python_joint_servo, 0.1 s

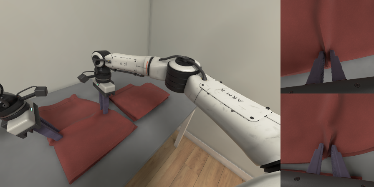R joints 95 2 -95 49 -73 85 -66, 559 21 798, -7 18 -98, 92 39 0, 20. L joints 117 48 -121 103 -71 67 -20, 479 212 799, 7 -17 -98, -92 -39 0, 15. Torso joints 200. Base. Head -20 37. Camera 150 -30 1183, 75 -27 -60, -34 -94 0
right.servo_j([1.656, 0.035, -1.650, 0.859, -1.276, 1.486, -1.155])
right.gripper.move(0.020)
left.servo_j([2.041, 0.844, -2.105, 1.793, -1.236, 1.166, -0.357])
left.gripper.move(0.015)
torso.move(0.200)
base.move(0.000, 0.000, 0.000)
head.move(-0.350, 0.650)

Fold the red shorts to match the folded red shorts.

right.servo_j([1.651, 0.032, -1.652, 0.852, -1.278, 1.483, -1.159])
right.gripper.move(0.014)
left.servo_j([2.034, 0.845, -2.109, 1.791, -1.235, 1.166, -0.361])
left.gripper.move(0.014)
head.move(-0.348, 0.649)
